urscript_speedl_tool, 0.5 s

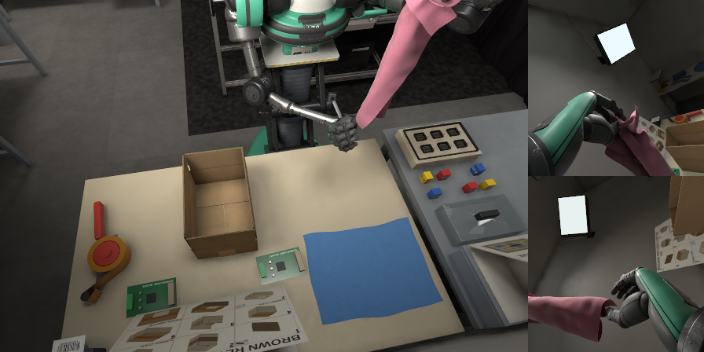R 236 571 491, 33 -81 -48, -83 0 -56, 25, tips 15 27 125, 21 67 126, 4 67 125, -12 67 122, -28 69 109. L 285 262 518, -55 74 -39, 61 67 43, 0, tips 17 -48 121, 29 -56 125, 4 -55 125, -13 -51 122, -28 -53 109. Base. Camera 1711, 0 86 51, 100 0 0

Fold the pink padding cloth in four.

speedl(in_tool([0.000, 0.001, 0.012, 0.00, 0.00, 0.00]), a=5) # right
rq_move(191) # right
set_thumb([0.000, 0.003, 0.001]) # right
set_index([0.000, 0.000, 0.000]) # right
set_middle([0.000, 0.000, 0.000]) # right
set_ring([0.000, -0.004, 0.000]) # right
set_little([0.000, -0.005, 0.000]) # right
speedl(in_tool([0.000, 0.000, 0.000, 0.00, 0.00, 0.00]), a=5) # left
rq_move(255) # left
set_thumb([0.000, 0.000, 0.000]) # left
set_index([0.000, 0.000, 0.000]) # left
set_middle([0.000, 0.000, 0.000]) # left
set_ring([0.000, 0.000, 0.000]) # left
set_little([0.000, 0.000, 0.000]) # left
set_base([0.000, 0.000, 0.000])
